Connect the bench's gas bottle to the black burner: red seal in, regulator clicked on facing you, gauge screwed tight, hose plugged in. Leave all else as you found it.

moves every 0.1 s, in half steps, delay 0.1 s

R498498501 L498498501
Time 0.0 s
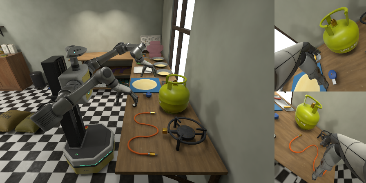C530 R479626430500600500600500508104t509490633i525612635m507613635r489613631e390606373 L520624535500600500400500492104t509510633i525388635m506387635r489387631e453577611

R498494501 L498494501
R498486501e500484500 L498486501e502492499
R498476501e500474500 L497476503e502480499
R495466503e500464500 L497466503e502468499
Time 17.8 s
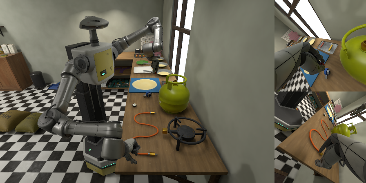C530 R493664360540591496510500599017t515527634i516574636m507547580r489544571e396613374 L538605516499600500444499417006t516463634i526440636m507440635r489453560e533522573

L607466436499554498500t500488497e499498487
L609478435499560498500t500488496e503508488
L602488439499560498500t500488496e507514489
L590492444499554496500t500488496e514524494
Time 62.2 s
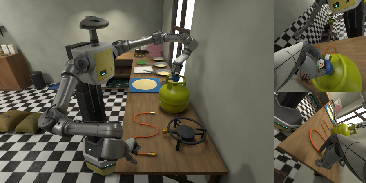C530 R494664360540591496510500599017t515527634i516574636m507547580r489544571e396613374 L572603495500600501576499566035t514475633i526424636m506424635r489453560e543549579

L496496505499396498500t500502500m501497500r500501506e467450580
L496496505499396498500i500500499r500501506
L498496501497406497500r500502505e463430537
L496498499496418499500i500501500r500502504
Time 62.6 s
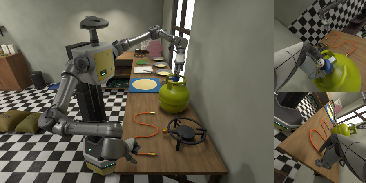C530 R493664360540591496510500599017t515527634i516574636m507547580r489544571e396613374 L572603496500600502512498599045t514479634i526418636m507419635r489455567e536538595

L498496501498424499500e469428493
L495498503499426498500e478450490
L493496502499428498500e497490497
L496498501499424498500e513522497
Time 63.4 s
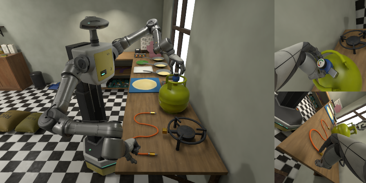C530 R494664360540591496510500599017t515527634i516574636m507547580r489544571e396613374 L572603496499600500406500535044t514479634i525419636m507419635r489457571e533525588

L498496501502394499500
L498498501502394501500e503482385
L499498502502394501500
L499498504504394499500e491488383
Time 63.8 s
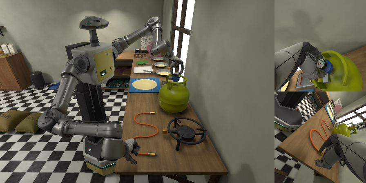C530 R493664360540591496510500599017t515527634i516574636m507547580r489544571e396613374 L572603495500600499405499468044t514479634i525419636m507419635r489457571e534522572

L497498503504394501500
L496498501502396501500e490508400
L495500503502396501500e476498392
L497498503502396501500e464492388
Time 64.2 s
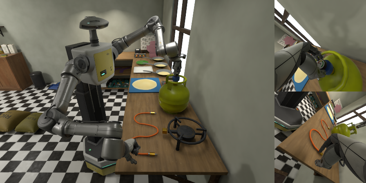C530 R493664360540591496510500599017t515527634i516574636m507547580r489544571e396613374 L572603495500600500464500407044t514479634i525419636m507419635r489457571e530521546

L496496501502396501500e465504395
L496496501501404502500e455508386
L498496499499426502500e453510394
L499492498498452499500e464516421
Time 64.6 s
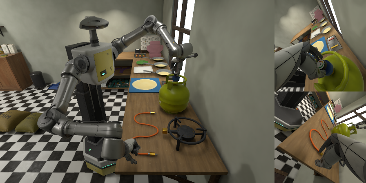C530 R493664360540591496510500599017t515527634i516574636m507547580r489544571e396613374 L572604496499600501529501404044t514479634i525419636m507419635r489457571e524520530

L498494499498476499500e483518456
hold
L499498504500500500500
hold
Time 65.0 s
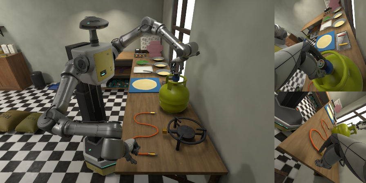C530 R493664360540591496510500599017t515527634i516574636m507547580r489544571e396613374 L572603495500600500550500413044t514479634i525419636m507419635r489457571e518521520

Li500502500m500502500
L498500501500502500500t501496501i500506500m500506500
L497500503500506500500t501492501e508508502
L499500504500514500500t501491500i500505500m500505500e509504511
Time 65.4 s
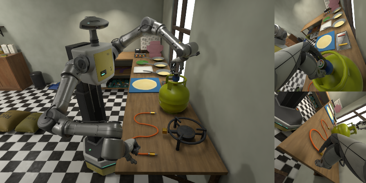C530 R493664360540591496510500599017t515527634i516574636m507547580r489544571e396613374 L572603495500600500549500413038t514477634i526423636m507423635r489457571e519521520

L498498506500524500500t500499500i500505500m500505500e512500518
L498498506500544500500t501489497i499506498m500505498e514492533
L499498504498566499500t503470490i498514496m499512495r500500497e508478539
L499498504498588499500t506455480i498520493m499519491
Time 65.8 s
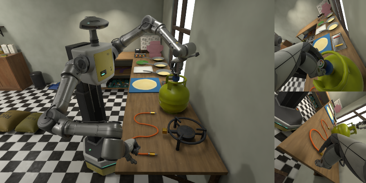C530 R493664360540591496510500599017t515527634i516574636m507547580r489544571e396613374 L572603495500600501531501405032t514475634i526427635m507427635r489457571e520518525

L497496503500604500500t505456481r500500497
L498496506500610500500t505457481i497521493m500520492r500500497
L498498506498612499500t505459482m499519492r500500497e514470593
L498498506498612499500t504463485i497518494m499517493r500500497e533492619
